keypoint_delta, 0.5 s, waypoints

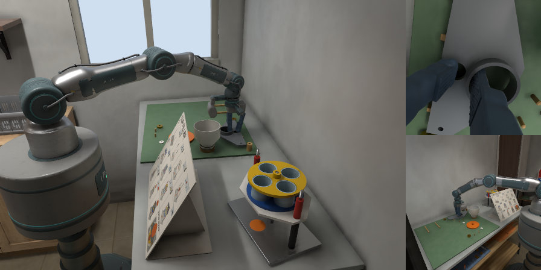R 128 696 1286, 0 100 0, -99 0 -12, 22. Base. Camera 733, -1 49 87, 100 1 0

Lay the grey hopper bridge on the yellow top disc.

R500501500477500498521500503 B500500500
